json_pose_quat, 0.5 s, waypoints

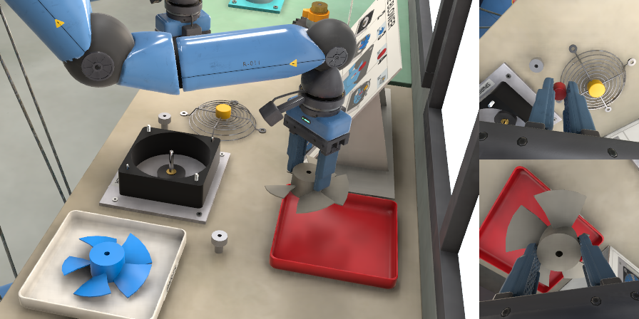R 591 -137 120, -1 0 -100, -63 78 0, 51. L 369 173 120, 0 0 -100, 87 50 0, 17. Base. Camera 435 -988 746, 4 81 -58, 100 -1 6
{"right": {"position": [0.591, -0.137, 0.120], "rotation": [0.003, 0.335, -0.942, -0.001], "gripper": 0.051}, "left": {"position": [0.369, 0.173, 0.120], "rotation": [0.000, 0.500, 0.866, 0.000], "gripper": 0.017}, "base": [0.000, 0.000, 0.000]}

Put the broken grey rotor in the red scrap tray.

{"right": {"position": [0.638, -0.160, 0.121], "rotation": [-0.003, 0.296, -0.955, 0.000], "gripper": 0.041}, "left": {"position": [0.368, 0.173, 0.120], "gripper": 0.000}}
